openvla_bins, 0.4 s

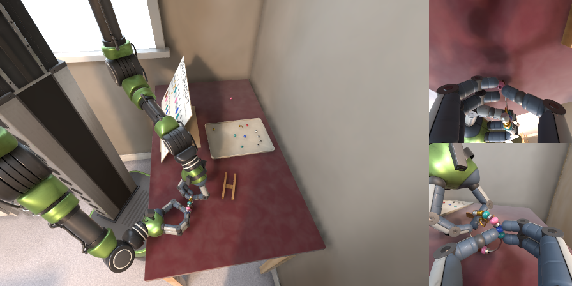R -87 238 676, 96 -21 19, 28 63 -72, 5, tips 0 -12 129, 12 10 130, -12 10 130. L -81 203 733, -11 83 54, 88 33 -33, 3, tips 0 10 129, 12 -12 131, -12 -7 130. Base. Camera 732, 2 -64 -77

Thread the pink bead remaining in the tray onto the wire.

128 128 128 128 128 128 0 128 128 128 128 128 128 128 128 128 128 129 129 128 128 128 0 128 128 128 128 128 128 128 128 128 128 128 128
